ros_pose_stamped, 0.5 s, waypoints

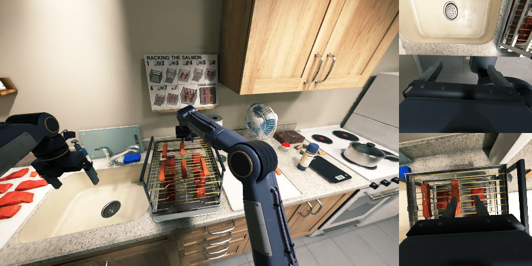R 665 -28 460, 46 0 -89, 1 -100 0, 41. L 418 372 493, 0 0 -100, 0 -100 0, 110. Base. Head -8 32. Camera 62 -10 886, 84 -12 -53, -14 -99 0
right_pose: {position: {x: 0.6647, y: -0.0283, z: 0.4600}, orientation: {x: -0.971, y: -0.006, z: -0.238, w: 0.000}}
right_gripper: {position: 0.0413}
left_pose: {position: {x: 0.4183, y: 0.3715, z: 0.4929}, orientation: {x: -1.000, y: -0.002, z: 0.001, w: 0.000}}
left_gripper: {position: 0.1100}
base: {forward: 0.0000, left: 0.0000, turn_left: 0.000}
head: {pan: -0.138, tilt: 0.560}

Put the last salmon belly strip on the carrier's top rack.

right_pose: {position: {x: 0.6324, y: -0.1910, z: 0.4946}, orientation: {x: -0.962, y: -0.020, z: -0.270, w: 0.007}}
right_gripper: {position: 0.0323}
left_pose: {position: {x: 0.4182, y: 0.3702, z: 0.4933}, orientation: {x: -1.000, y: -0.002, z: 0.001, w: 0.001}}
base: {forward: 0.0001, left: 0.0000, turn_left: 0.000}
